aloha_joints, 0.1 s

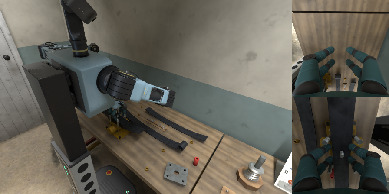R joints 61 16 -100 126 -123 92 112, 215 9 119, 0 0 -100, -100 0 0, 40, tips 19 -29 131, 19 27 131, -19 27 131, -19 -28 131. L joints 106 97 -109 117 -93 88 22, 363 430 235, 0 0 -100, 100 1 0, 28, tips 18 22 131, 19 -22 131, -19 -22 131, -19 22 131. Torso joints 791. Base. Camera -245 -627 740, 64 56 -52, 66 -75 2
[1.850, 1.686, -1.906, 2.049, -1.627, 1.534, 0.377, 0.25, 0.018, 0.022, 0.131, 0.019, -0.022, 0.131, -0.019, -0.022, 0.131, -0.019, 0.022, 0.131, 1.059, 0.278, -1.749, 2.194, -2.153, 1.613, 1.949, 0.36, 0.019, -0.029, 0.131, 0.019, 0.027, 0.131, -0.019, 0.027, 0.131, -0.019, -0.028, 0.131, 0.791, 0.000, 0.000, 0.000]

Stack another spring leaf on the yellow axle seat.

[1.851, 1.689, -1.904, 2.052, -1.627, 1.536, 0.377, 0.25, 0.018, 0.022, 0.131, 0.019, -0.022, 0.131, -0.019, -0.022, 0.131, -0.019, 0.023, 0.131, 1.079, 0.276, -1.712, 2.229, -2.112, 1.651, 1.965, 0.40, 0.019, -0.030, 0.131, 0.019, 0.028, 0.131, -0.019, 0.028, 0.131, -0.019, -0.029, 0.131, 0.791, 0.000, 0.000, 0.000]
